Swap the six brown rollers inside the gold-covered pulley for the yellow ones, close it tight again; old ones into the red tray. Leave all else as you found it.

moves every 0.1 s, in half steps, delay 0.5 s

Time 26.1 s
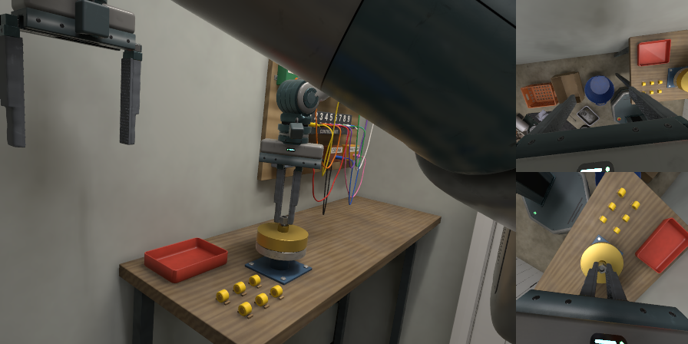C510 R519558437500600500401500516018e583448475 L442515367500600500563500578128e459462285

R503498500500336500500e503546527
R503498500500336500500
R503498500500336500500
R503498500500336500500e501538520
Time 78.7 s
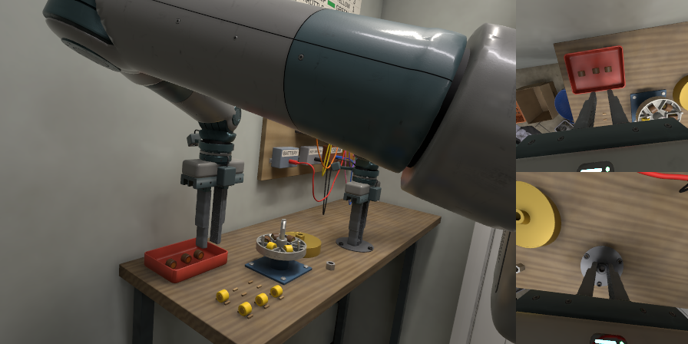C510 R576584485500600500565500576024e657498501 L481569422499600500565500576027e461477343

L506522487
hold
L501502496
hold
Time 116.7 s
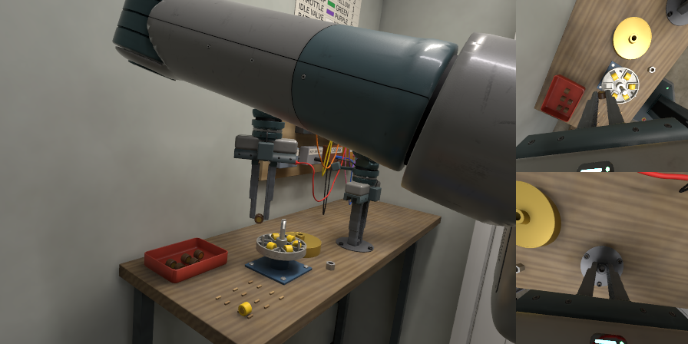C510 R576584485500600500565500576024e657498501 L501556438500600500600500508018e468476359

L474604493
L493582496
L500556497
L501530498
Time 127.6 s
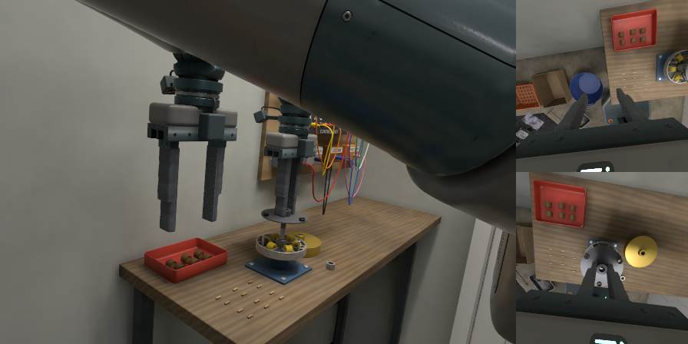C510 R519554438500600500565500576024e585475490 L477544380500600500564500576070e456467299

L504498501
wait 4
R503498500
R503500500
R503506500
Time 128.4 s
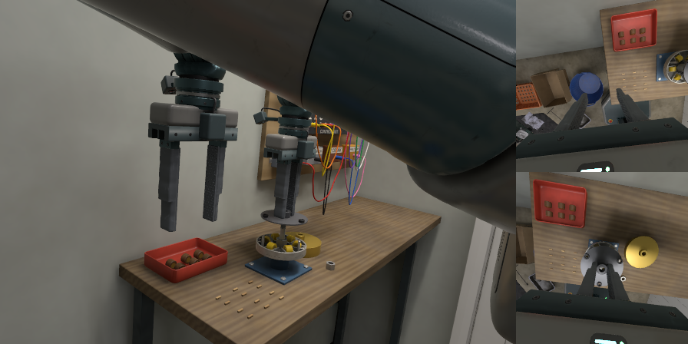C510 R519555438500600500565500576024e585476490 L477544381500600500564500576070e456467299

R503514500
R503518500
R501520498
hold
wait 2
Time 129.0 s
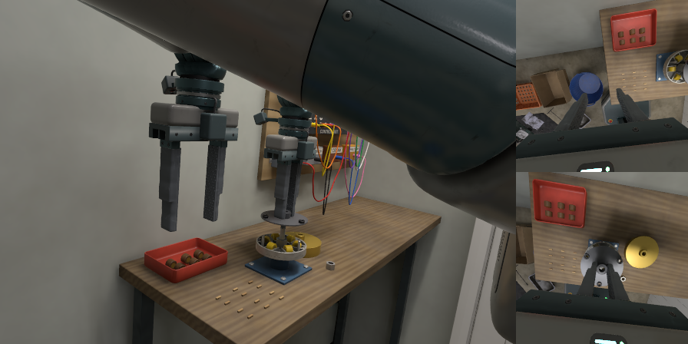C510 R519556438500600500565500576024e585476490 L477544381500600500564500576070e456467299

hold
R503498500
hold
R503504500
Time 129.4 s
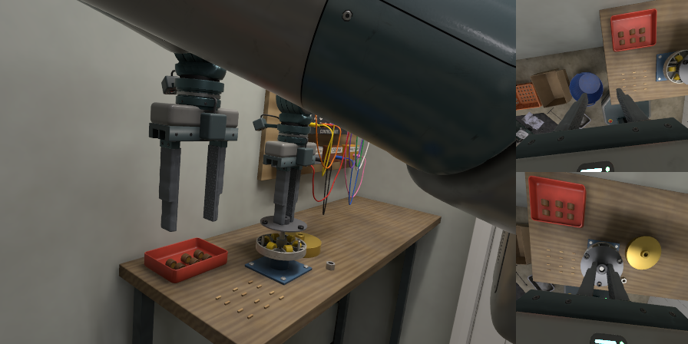C510 R519558438500600500565500576024e584478490 L477544381500600500564500576070e456467299

R503516500
R503528500
R501534498
R501534498
R501530498
R503522500
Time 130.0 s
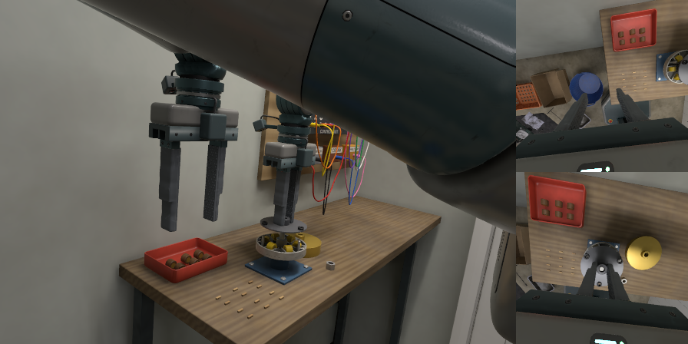C510 R519559438500600500565500576024e584479490 L477544381500600500564500576070e456467299

hold
hold
hold
hold
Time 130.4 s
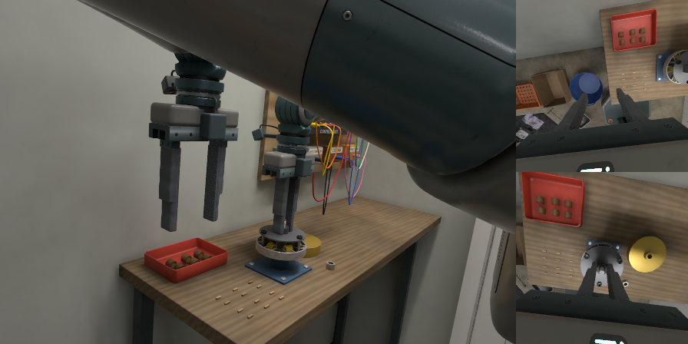C510 R519565438500600500565500576024e583482491 L477544381500600500564500576070e456467299

hold
R501498498500500500512
R501494498
R501478498
R503460500
R503436500e510460495
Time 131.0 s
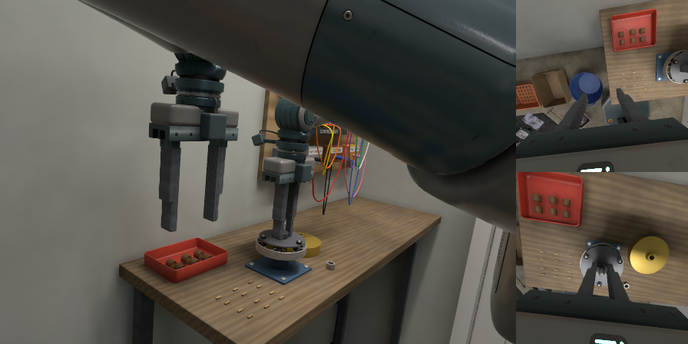C510 R519567438500600500565500576024e583483491 L477544381500600500564500576070e456467299

R505422504
R514426523
R528440551
R541464581
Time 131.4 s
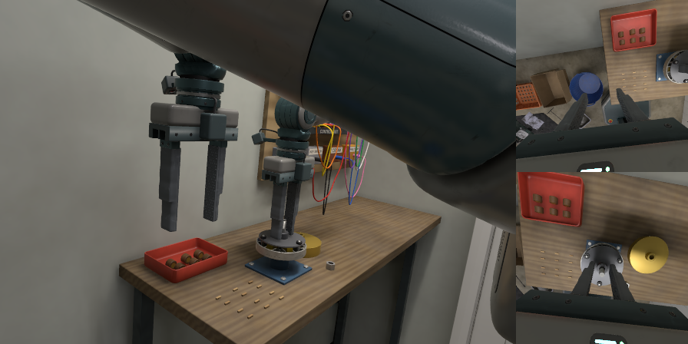C510 R519565437500600500565500576036e583483491 L477544381500600500564500576070e456467299

R551482603
R557494614e599514539
R559502615e599518536
R554524605e587526531
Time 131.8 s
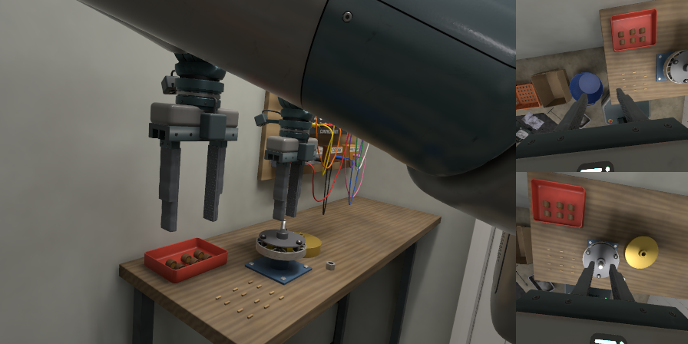C510 R520554440500600500565500576036e588475491 L477544380500600500564500576070e456467299

R546552590
R532584560
R518600534
R508592512
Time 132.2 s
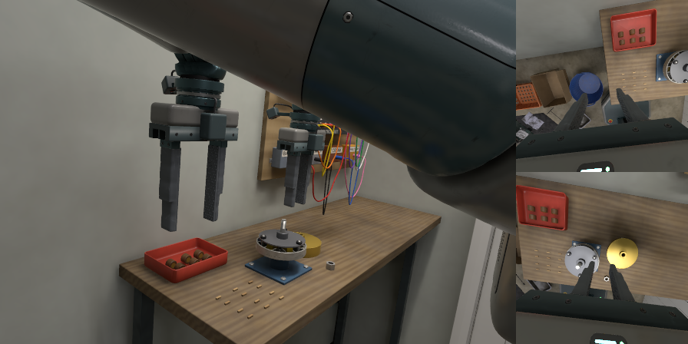C510 R528552457500600500565501576036e603477497 L477544381500600500564500576070e456467299

R503570503
R501540498
R503520497
hold
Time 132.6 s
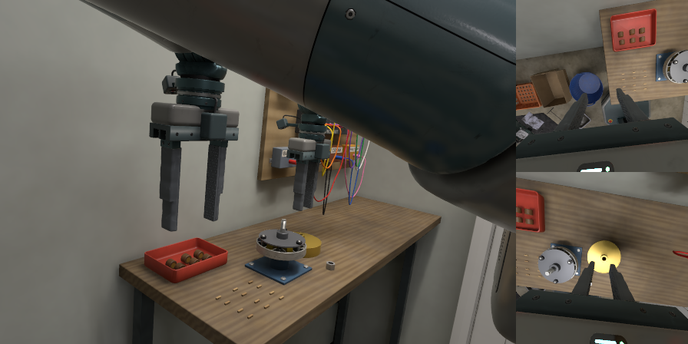C510 R534560468500600499565501576036e612482500 L478544381500600500564500576070e456467299

hold
hold
hold
hold
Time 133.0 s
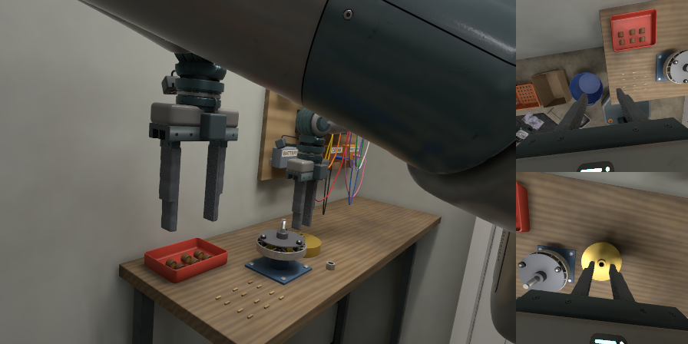C510 R534571469500600500565500576036e612489502 L477544381500600500564500576070e456467299

hold
R500498497
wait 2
R498512499
R498526499e490512499
R500538497e492518501
R501538498e490516499
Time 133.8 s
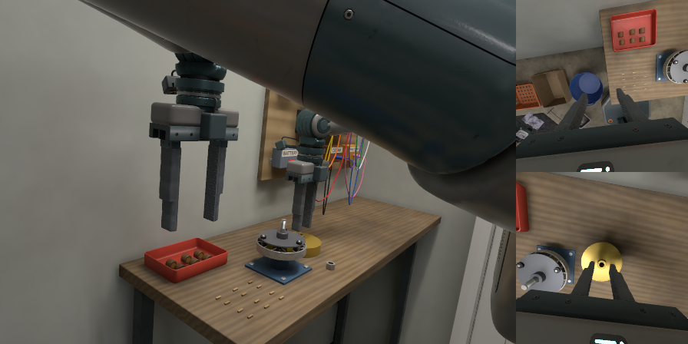C510 R534572469500600500565500576036e611489502 L477544381500600500564500576070e456467299

R501526498
R501514498
hold
hold
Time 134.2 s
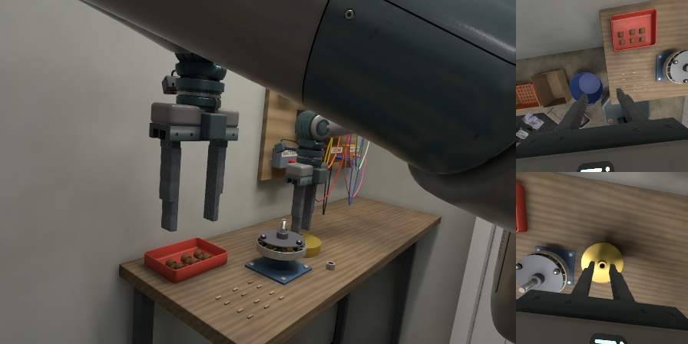C510 R534575469500600500565500576036e611491502 L478544381500600500564500576070e456467299

hold
R501498498500500500464
hold
hold
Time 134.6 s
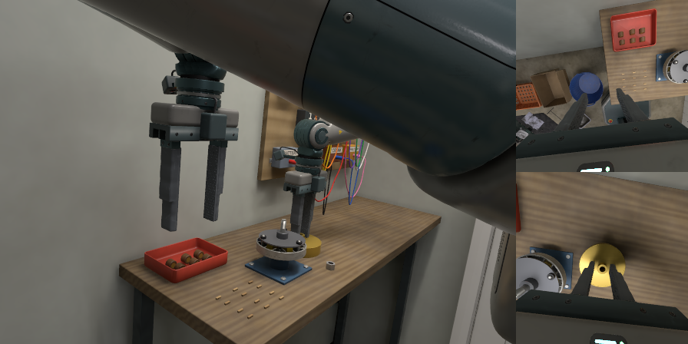C510 R534578469500600500565500576036e610492502 L477544381500600500564500576070e456467299

hold
hold
hold
R501484498
R501466498
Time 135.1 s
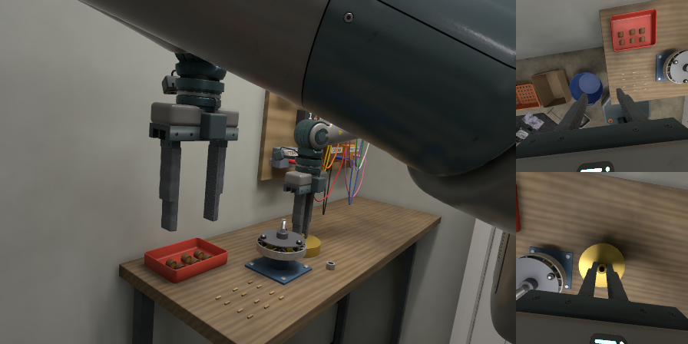C510 R534578469500600500565500576022e610492502 L477544381500600500564500576070e456467299

R500442500
R500422500
R501396498
R501376496e508438491
R496364486e499430486
R488368468e485428481
R473396437e453440475
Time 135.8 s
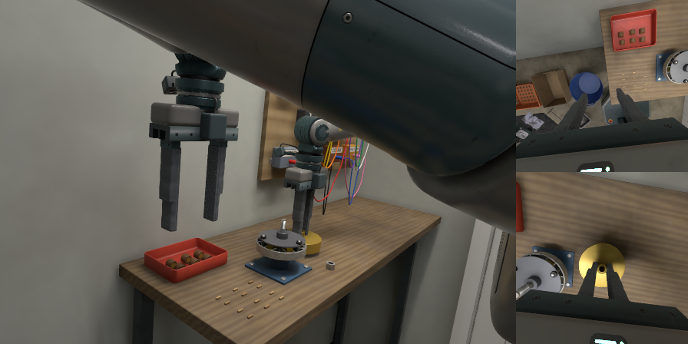C510 R534573469500600500565500576022e611489501 L477544381500600500564500576070e456467299

R458430408e424452468
R448462386e402464463
R443484376e394472458
R445496380e396478455
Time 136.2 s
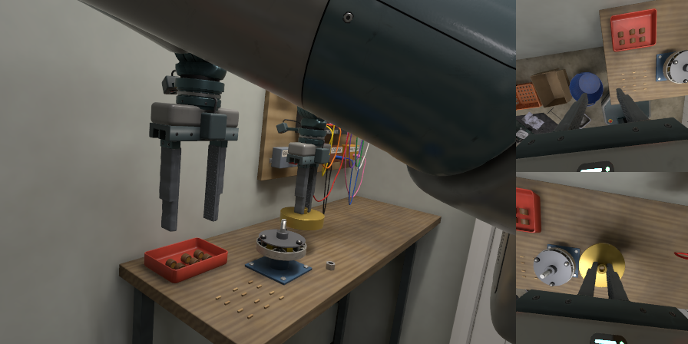C510 R533555468500600500565500576022e612479500 L478544381500600500564500576070e456467299

R451508391
R465526422
R480542453
R493552481
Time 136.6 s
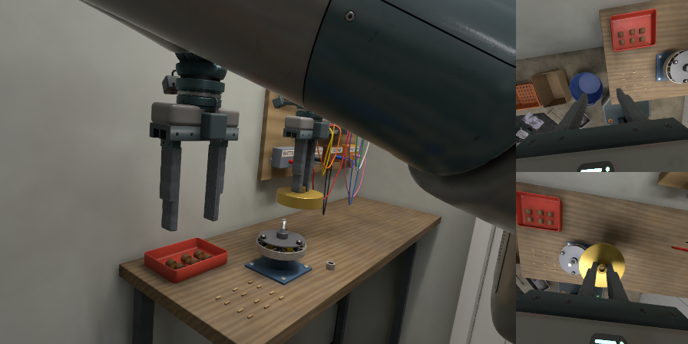C510 R527544455500600500565500576022e599472494 L477544381500600500564500576070e456467299

R501550493
R503534500
R503518500
hold
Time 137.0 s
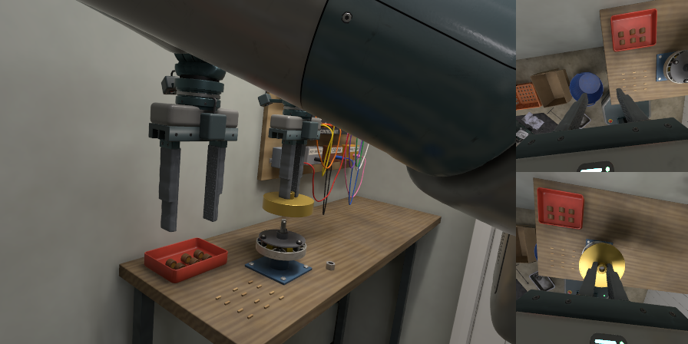C510 R519546439500600500565499576022e586471489 L477544381500600500564500576070e456467299

hold
hold
hold
hold
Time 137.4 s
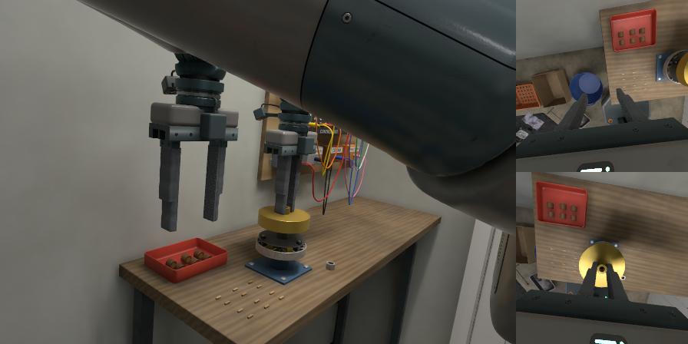C510 R519553437500600500565500576022e585474489 L477544381500600500564500576070e456467299

hold
hold
R503498500
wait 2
R504498498
R506500500
R506508500
R503516500
R503524500
R501526498
R503526500
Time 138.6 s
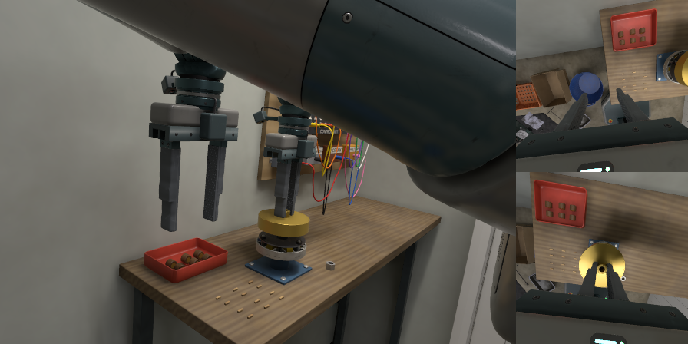C510 R519554437500600500565500576022e585475490 L477544381500600500564500576070e456467299

R503524500
R503522500
R501520498
R501514498
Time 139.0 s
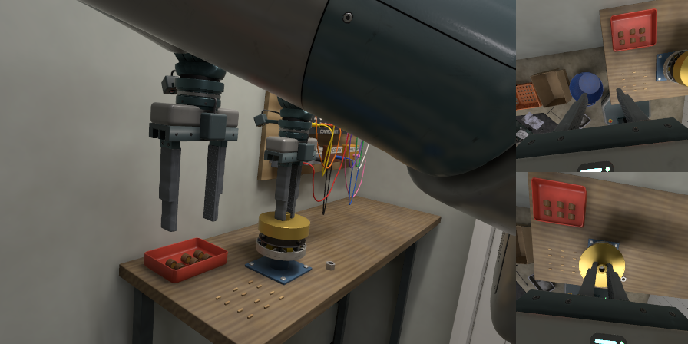C510 R519556437500600500565500576022e585477490 L477544381500600500564500576070e456467299

hold
hold
hold
R503498500500498500510
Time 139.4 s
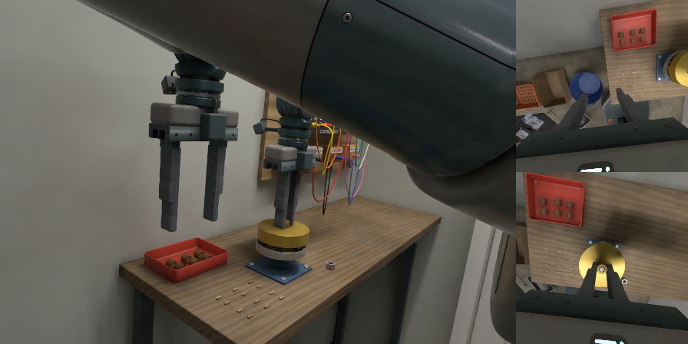C510 R519561437500600500565500576022e584480490 L477544381500600500564500576070e456467299

R503494500
R503480500e504482498
R503460500e504474495
R501440498
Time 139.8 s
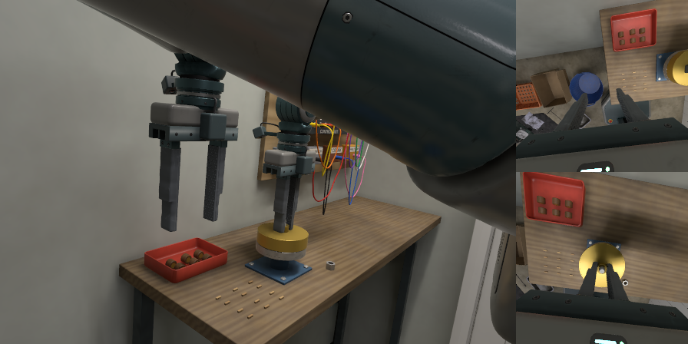C510 R519563437500600500565500576022e584480490 L477544381500600500564500576070e456467299

R507432501
R534446506
R569468512500502500500
R601486519
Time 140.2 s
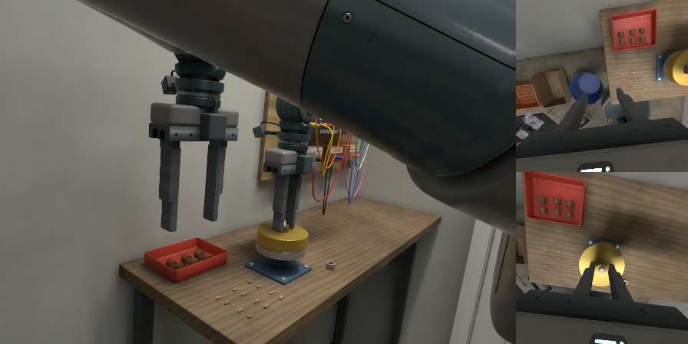C510 R519561437500600500564500577032e584478490 L477544381500600500564500576070e456467299

R622496521e602498538
R628508524500502500500e610502538
R625524521e603518534
R597558516e573542529
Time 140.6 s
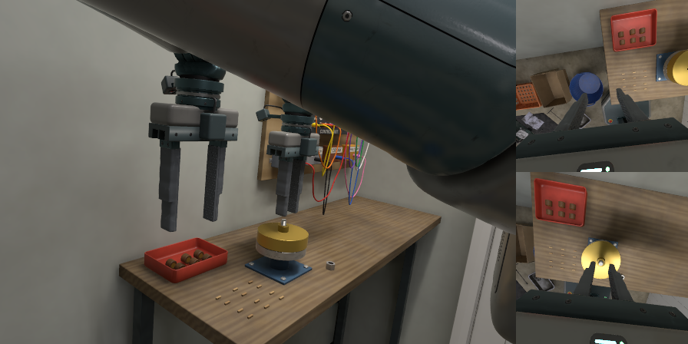C510 R523552438500600500564500577032e589474491 L477544381500600500564500576070e456467299

R563590510e541558526
R533612505
R514618502
R507600498
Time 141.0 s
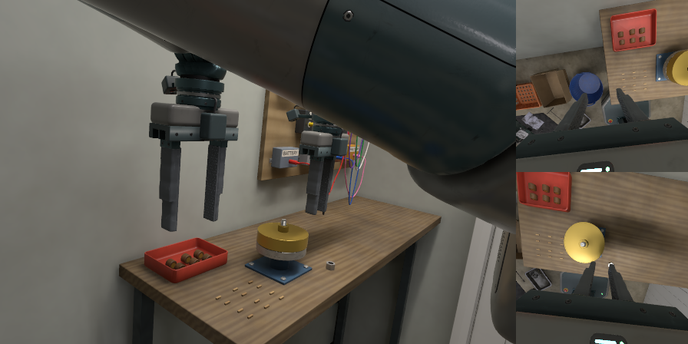C510 R541553442499600500565500576032e605474497 L478544381500600500564500576070e456467299

R504576498
R503544497
hold
hold
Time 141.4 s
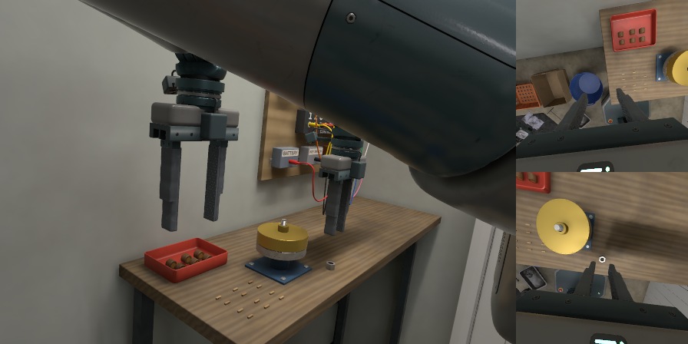C510 R549566443500600500565500576032e610481500 L477544381500600500564500576070e456467299

hold
hold
R501514498
R500528500500498500500
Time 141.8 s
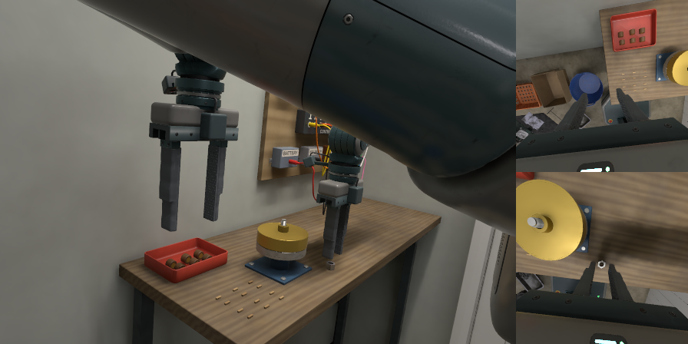C510 R550578443500600500565500576032e608490501 L478544381500600500564500576070e456467299

R500540500e492522501
R500538500
R501528498
hold
hold
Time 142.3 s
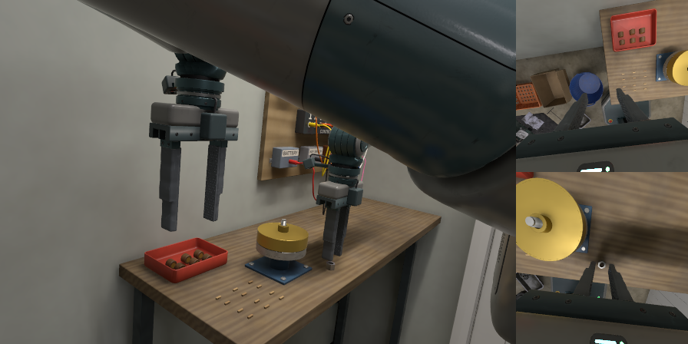C510 R550579443500600500565500576032e608492501 L477544381500600500564500576070e456467299

hold
hold
R501498498502500501468
hold
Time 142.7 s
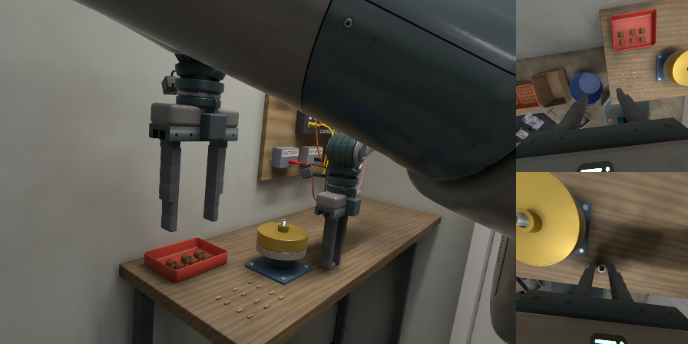C510 R549585443500600500565500576032e607494501 L477544381500600500564500576070e456467299

hold
hold
hold
hold
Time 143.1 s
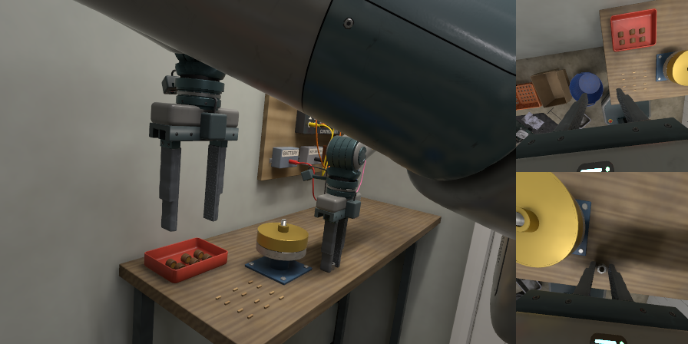C510 R549585443500600500565500576023e607494501 L477544381500600500564500576070e456467299

R501484498
R501466498500496500500
R501440498500486500500
R501416498498470499500
R500388500500452500500e517430493
R494368498500434500500e515420489
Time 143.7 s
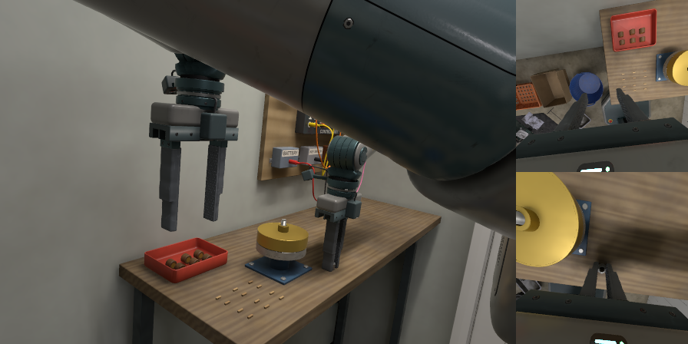C510 R549585443500600500565500576018e607494501 L477544381500600500564500576070e456467299

R473362492500420500500e492422482
R444374485501412498500e464430477
R408406481501410498500
R379442477501412498500
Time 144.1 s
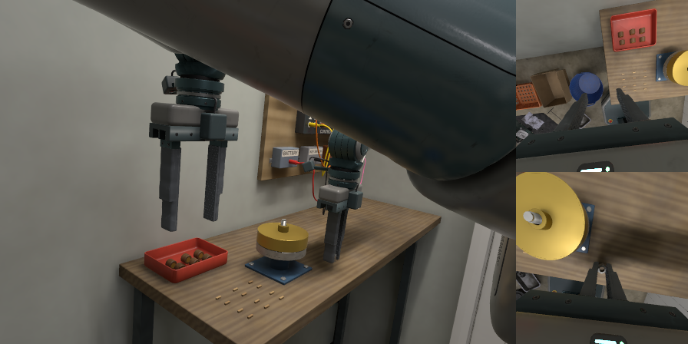C510 R549576443499600500558500582018e609487501 L477544381500600500564500576070e456467299

R366474474500420500500
R372496473500432500500
R404516480500454503500
R442530487e443524480
